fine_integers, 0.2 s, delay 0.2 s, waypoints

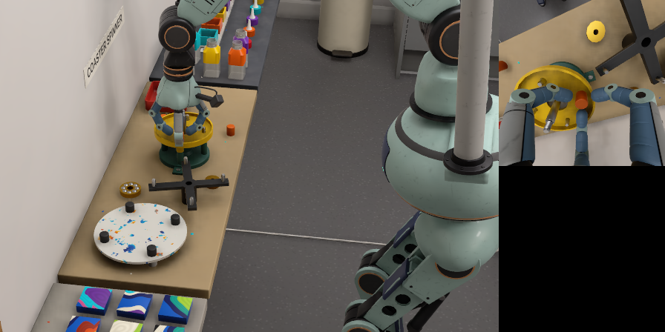R 497 162 876, 1 1 -100, 65 76 1, 31, tips 0 -23 132, 21 12 132, -21 12 133. Base. Camera -41 1542 1840, 22 -79 -57, -96 -28 2
49652,16231,87650,10935,29386,186,3139,0,-2340,13248,2057,1157,13247,-2086,1204,13297,0,0,0

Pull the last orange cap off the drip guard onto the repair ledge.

49656,16224,87661,10934,29386,186,1659,0,-1597,13252,1412,829,13255,-1271,720,13210,-16,-5,1
